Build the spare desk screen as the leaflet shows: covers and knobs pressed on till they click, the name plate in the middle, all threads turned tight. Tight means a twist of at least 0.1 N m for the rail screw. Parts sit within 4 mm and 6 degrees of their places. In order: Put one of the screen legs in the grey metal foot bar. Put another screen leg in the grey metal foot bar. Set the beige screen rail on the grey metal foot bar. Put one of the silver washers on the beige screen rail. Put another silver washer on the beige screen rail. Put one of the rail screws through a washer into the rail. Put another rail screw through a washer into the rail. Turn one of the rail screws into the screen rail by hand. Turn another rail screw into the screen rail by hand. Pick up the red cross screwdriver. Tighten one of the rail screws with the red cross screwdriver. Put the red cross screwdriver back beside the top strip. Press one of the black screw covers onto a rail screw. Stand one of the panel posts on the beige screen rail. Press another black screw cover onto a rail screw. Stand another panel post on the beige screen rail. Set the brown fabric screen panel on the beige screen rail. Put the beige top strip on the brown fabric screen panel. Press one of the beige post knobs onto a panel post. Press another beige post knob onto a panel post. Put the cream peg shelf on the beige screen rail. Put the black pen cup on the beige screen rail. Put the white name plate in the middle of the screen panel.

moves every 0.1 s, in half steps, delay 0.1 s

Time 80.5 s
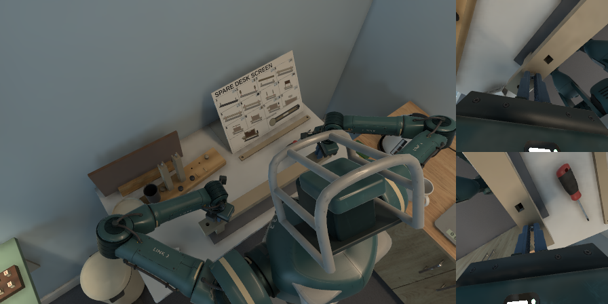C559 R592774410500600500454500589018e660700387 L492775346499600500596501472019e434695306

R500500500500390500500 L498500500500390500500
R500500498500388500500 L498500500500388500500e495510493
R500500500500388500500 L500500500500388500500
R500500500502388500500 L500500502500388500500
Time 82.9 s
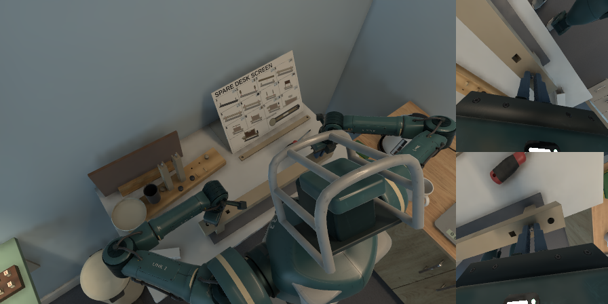C559 R592774410500600500593500536010e660700387 L492775346499600500462500407010e434715299

R500500500500610500500 L502500500500612500500
R500500500500612500500 L502500500500612500500
R500500500500612500500 L502500500500610500500e498480508
R500500500500612500500 L502500500500612500500
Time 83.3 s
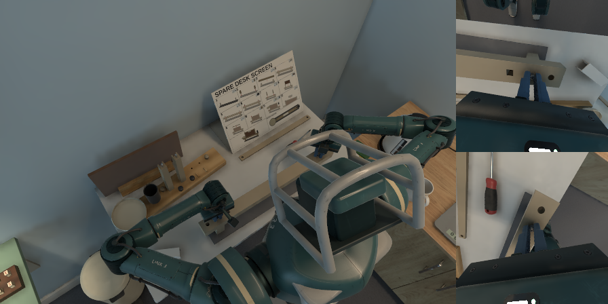C559 R592774410500600500586500449010e660700387 L492775346499600500404499472010e433710301

R500500500500612500500 L502500500500612500500
R500500502500610500500 L500500500500610500500e499480506
R500500502500610500500 L500500500500612500500
R500500502500612500500 L500500500500612500500
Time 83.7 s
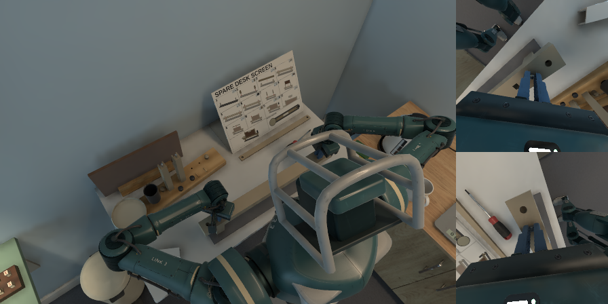C559 R592774410500600500521500402010e660701387 L492775346499600500415499552010e433706302

R500500502500612500500 L500500500500612500500
R500500502500612500500 L500500500500612500500e501480506
R500500502500612500500 L500500500500612500500
R500500502500612500500 L500500500500610500500
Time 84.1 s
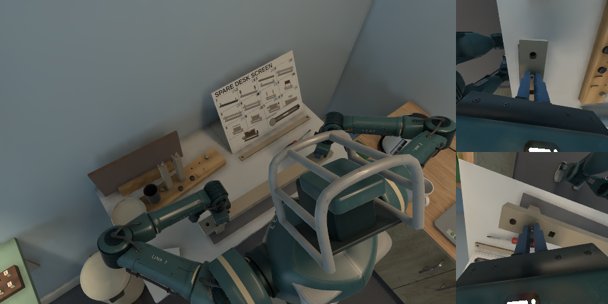C559 R592774410501600500442500419010e660701387 L492775346499600500481500598010e433702303

R500500502500612500500 L500500500500612500500
R500500502502610500500 L500500500500612500500e503482507
R500500502502612500500 L500500500500612500500
R502500502500612500500 L500500500500612500500
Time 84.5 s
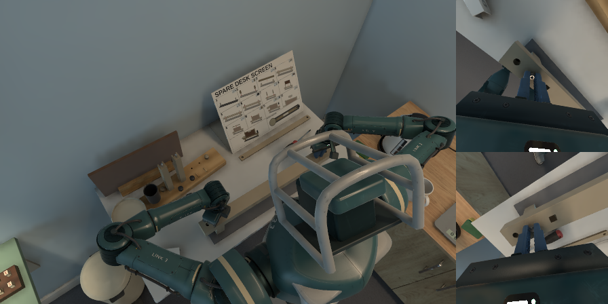C559 R592775410501600500401501488010e660701387 L492775346499600500560500580010e433699304

R502500502500612500500 L500500500500612500500
R502500502500612500500 L500500500500612500500e506478510
R502500502500612500500 L500500500500612500500
R502500502500612500500 L500500500500612500500
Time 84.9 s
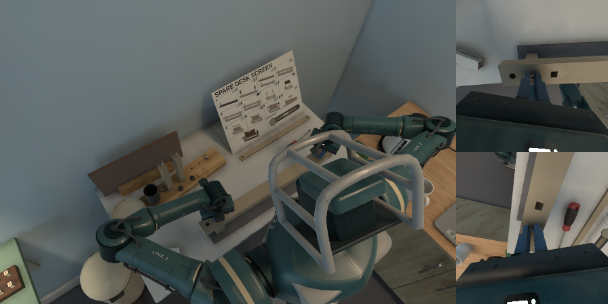C559 R592775410500600500418500557010e660701387 L492775346500600500598500519010e434696305

R502498502500602500500 L502500500500602502500
R502498502500566500500 L502500500500564502500
L502500500500524500500
hold
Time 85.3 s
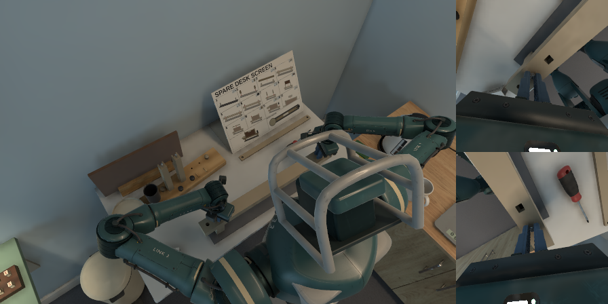C559 R592775410500600500475500597010e660701387 L492775346499600500587501451010e434693306

hold
R502498502500454498510 L502500500500452500510
R502498502502408498500 L502500500500406498500
R500500500500388500500 L500500502500388498500
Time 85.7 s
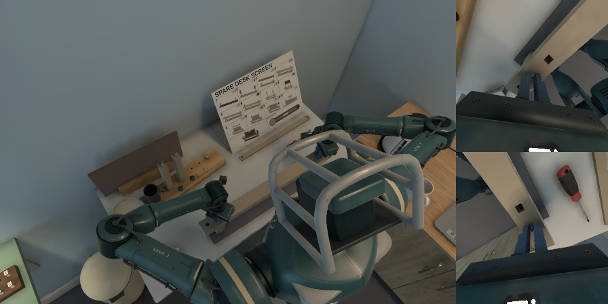C559 R592774411500600500454500589019e660701387 L492775346499600500596501472018e434695306

R500500498500388500500 L498500500500388500500
R500500500500388500500 L500500500500388500500e500512498
R500500500500388500500 L500500500500388500500
R500502500500388500500 L500500500500388500500
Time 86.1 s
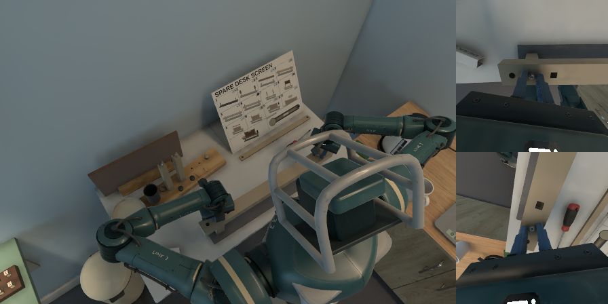C559 R592774411500600500407500536020e660701387 L492775346499600500590501543020e433698305

R500500500500388500500 L500500500500388500500
R500500500500388500500 L500500500500388500500
R500500500500388500500 L500500500500390500500e499512496
R500500500500388500500 L500500500500388500500
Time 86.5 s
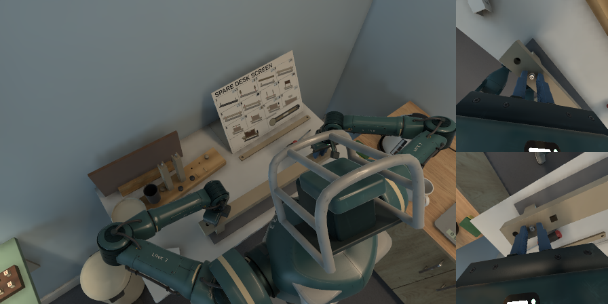C559 R592774411500600500416500446020e660701387 L492775346499600500519500598020e433702303

R500500500500388500500 L500500500500388500500
R500500500500390500500 L500500500500390500500
R500500500500388500500 L500500500500390500500e499510496
R500500500500390500500 L500500500500390500500
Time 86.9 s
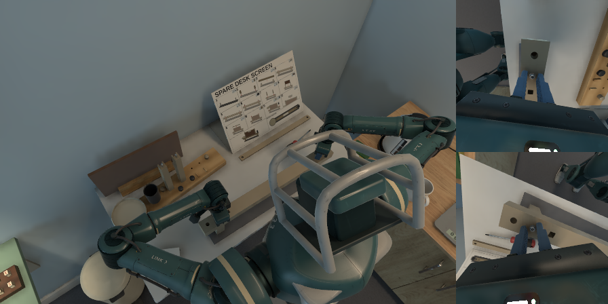C559 R592774411501600500474500404020e660701387 L492775346499600499449500586020e433705302

R500500500500390500500 L500500500500390500500
R500500500500388500500 L500500500500388500500
R500500500500388500500 L500500500500388500500
R500500500500388500500 L500500500500388500500
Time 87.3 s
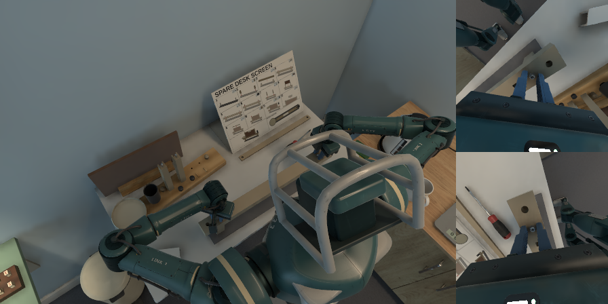C559 R592774411501600500562500421020e660701387 L492775346500600500400500510020e433709301

R500500500500388500500 L500500500500388502500e500512498
R500500500500388500500 L500500500500388502500
R500500500500390500480 L500500502500390500480
R500500500500390500500 L500500500500388500500
